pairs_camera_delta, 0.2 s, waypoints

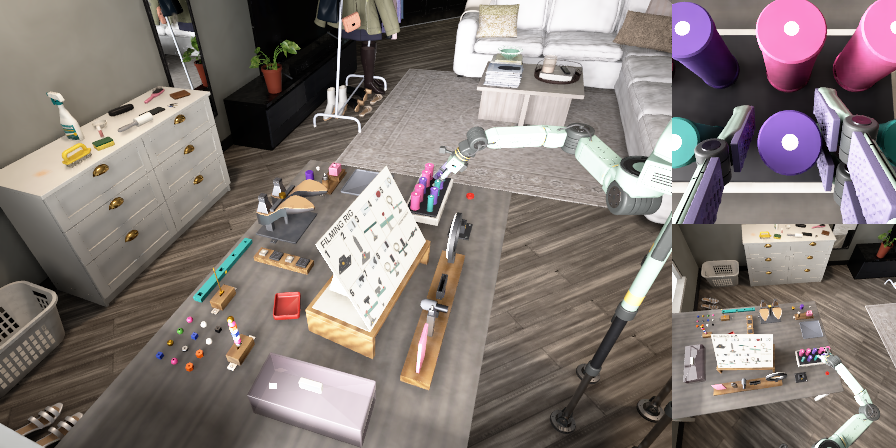R 428 -184 1773, -43 56 71, 39 -59 71, 41. Base. Camera 1063, -6 -78 -62

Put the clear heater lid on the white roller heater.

position x=-3 y=-53 z=-47 rotation rx=+0.1 ry=+0.0 rz=-0.3 | base forward=+0 left=+0 turn_left=+0.0
